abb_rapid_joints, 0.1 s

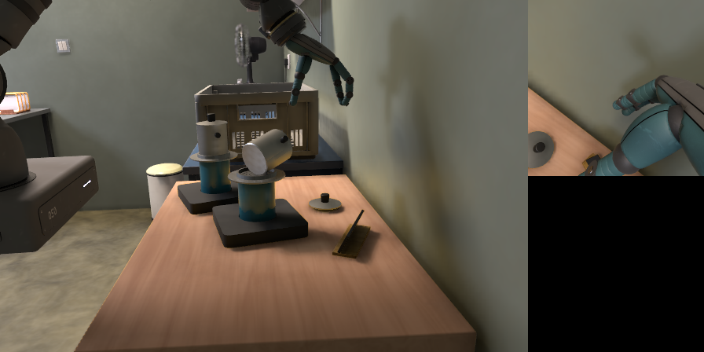R joints -41 35 -41 82 14 36 12, 610 86 209, -2 -3 -100, 99 -16 -1, 77, tips 12 -6 105, 17 82 106, 3 85 105. Torso joints 525. Base. Camera 457 -654 282, 7 96 -27, 100 -8 -3
MoveAbsJ [-41.1,34.7,-41.2,82.5,13.8,35.8,12.1], vmax, fine, tool0;
g_MoveTo 77.3;
Set_thumb [12.3,-6.0,104.6];
Set_index [17.4,82.3,106.3];
Set_middle [3.1,85.5,105.4];
Set_torso [525.4];
Set_base [0.0,0.0,0.0];

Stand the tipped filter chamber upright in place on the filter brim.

MoveAbsJ [-42.1,40.0,-45.3,71.1,9.5,53.6,18.4], vmax, fine, tool0;
g_MoveTo 74.9;
Set_thumb [12.3,0.0,105.6];
Set_index [17.4,83.3,106.3];
Set_middle [3.1,86.5,105.4];
Set_base [-0.1,0.1,0.0];
